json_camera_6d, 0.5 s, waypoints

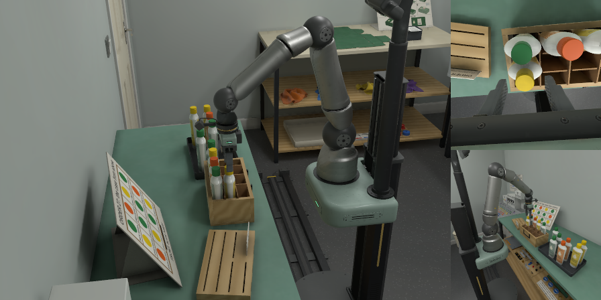R 10 44 1658, 4 88 47, -11 -46 88, 54. Base. Camera 1032, -4 -88 -47
{"arm": {"position": [0.010, 0.044, 1.658], "rotation": [-0.993, 0.087, -0.079, -0.110, -0.459, 0.882], "gripper": 0.054}, "base": [0.000, 0.000, 0.000]}

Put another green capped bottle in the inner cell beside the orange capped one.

{"arm": {"position": [-0.054, -0.051, 1.810], "rotation": [-0.990, 0.100, -0.102, -0.137, -0.453, 0.881], "gripper": 0.054}, "base": [0.000, 0.000, 0.000]}
